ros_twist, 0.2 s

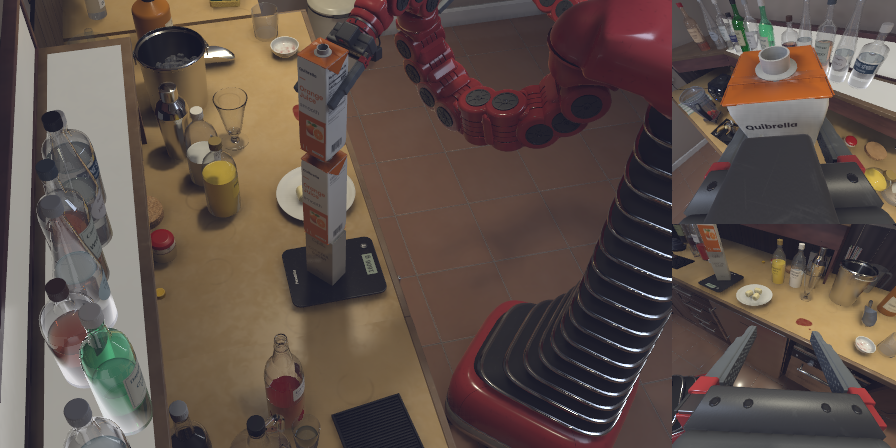R 648 -194 277, 30 84 -46, 94 -33 1, 80. L 497 511 559, 7 91 -41, 100 -8 0, 65. Camera -144 1464 1522, 35 -56 -75, -85 -53 0

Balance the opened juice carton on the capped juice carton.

right_twist: {linear: {x: 0.000, y: 0.000, z: 0.000}, angular: {x: 0.00, y: 0.00, z: 0.00}}
right_gripper: {position: 0.080}
left_twist: {linear: {x: 0.000, y: 0.001, z: -0.030}, angular: {x: -0.04, y: -0.02, z: 0.00}}
left_gripper: {position: 0.058}
